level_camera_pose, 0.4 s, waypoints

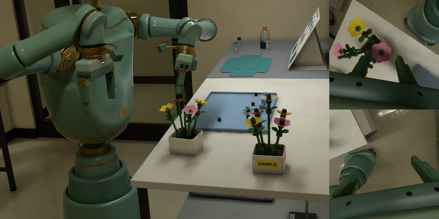R -203 374 1184, 0 100 0, -42 0 -91, 110. L 11 465 1526, -24 92 -32, -8 31 95, 51. Base. Camera 1457, -3 33 94, 100 8 0
R449593546500600500458500409110 L503616631476592468492531595051 B500500500

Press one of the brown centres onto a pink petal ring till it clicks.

L526630659471590469450514586030
